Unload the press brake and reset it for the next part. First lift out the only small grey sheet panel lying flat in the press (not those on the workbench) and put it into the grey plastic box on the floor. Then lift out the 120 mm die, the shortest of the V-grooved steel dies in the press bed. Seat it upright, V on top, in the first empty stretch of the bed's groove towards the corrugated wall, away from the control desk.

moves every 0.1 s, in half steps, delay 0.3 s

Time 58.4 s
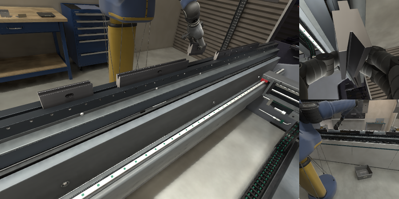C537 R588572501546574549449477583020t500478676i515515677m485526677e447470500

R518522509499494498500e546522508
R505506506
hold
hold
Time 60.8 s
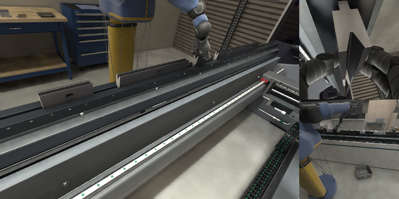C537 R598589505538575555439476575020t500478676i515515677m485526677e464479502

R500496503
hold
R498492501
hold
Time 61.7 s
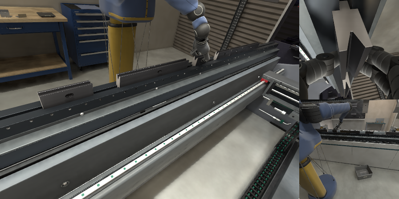C537 R598591505538575555439476575020t500479676i515515677m485526677e465480502

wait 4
R498496504t500519492i500487495m500485495
Rt500506498i500496499m500496499
Rt500499500i500501500m500501500
R500496503t500498500i500502500m500502500
Rt500497500i500504500m500503500
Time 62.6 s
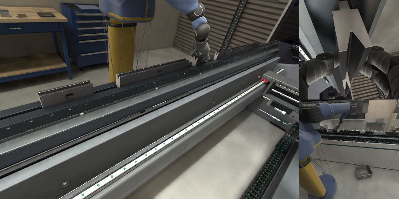C537 R598591505538574555439476575020t500478676i515515677m485526677e464480502

Rt500497500i500505500m500504500
Rt500487500i500519500m500513500
Rt500486500i500522500m500510500
Rt500490500i500515500m500505500
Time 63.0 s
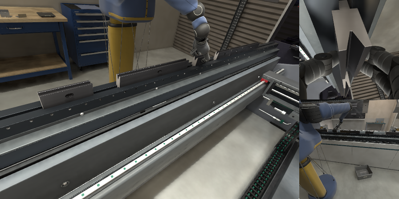C537 R598591505538574555438476575027t500474676i515519678m485528678e464480502

Rt500497500i500505500
R498494504i500499500
R497482503498500501500
R494464500
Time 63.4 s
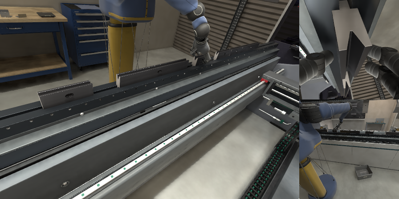C537 R598591505538574555439476575054t500462676i515538678m485538678e465480502

R490440495
R483424496
R469420510500502500500
R454428529500506500500
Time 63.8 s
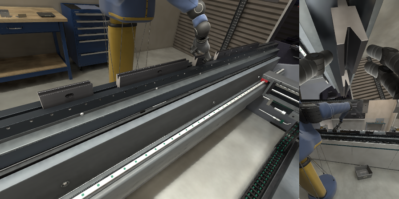C537 R596587504538575555439476575053t500462676i515537678m485537678e462476502

R435448550500512500500
R422466569501516502500e389486486
R414478578501518502500
R417476578501518502500
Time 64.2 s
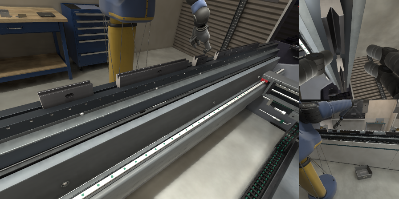C537 R589571507540575553441477578053t500462676i515537678m485537678e446468500

R423480573503516500500
R435482565503512500500e415504501
R452488548501508502500
R469490531500506500500
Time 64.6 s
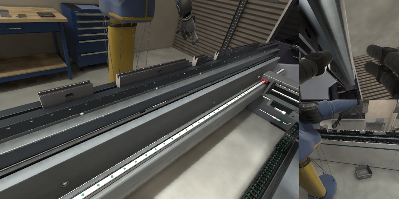C537 R571567523547575547453476585053t500462676i515537678m485537678e421467499

R486494517
hold
hold
hold
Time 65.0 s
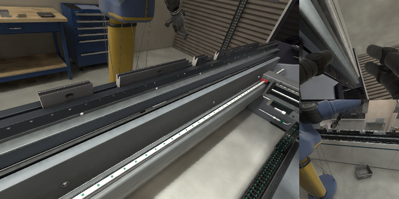C537 R562564531550575543459477588053t500462676i515537678m485537678e411467500

hold
hold
hold
R502498506
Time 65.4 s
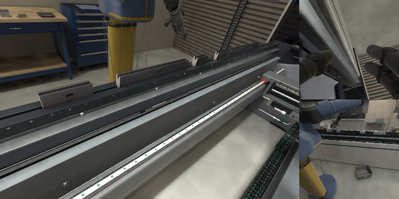C537 R561565531550575544458476588053t500462676i515537678m485537678e411467500

hold
hold
hold
hold
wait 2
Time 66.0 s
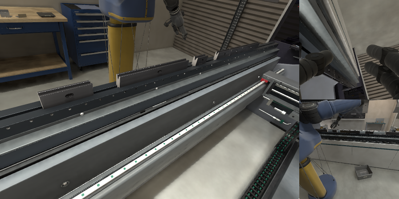C537 R562565531550575544458476588053t500462676i515537678m485537678e412467500

hold
hold
hold
hold
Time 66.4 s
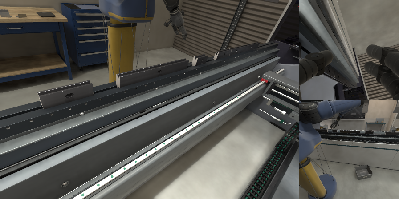C537 R562565531550575544458476588053t500462676i515537678m485537678e412467500

hold
hold
hold
hold
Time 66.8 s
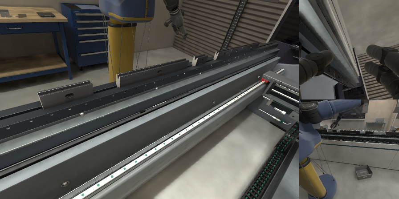C537 R562565531550575544458476588053t500462676i515537678m485537678e412467500

done
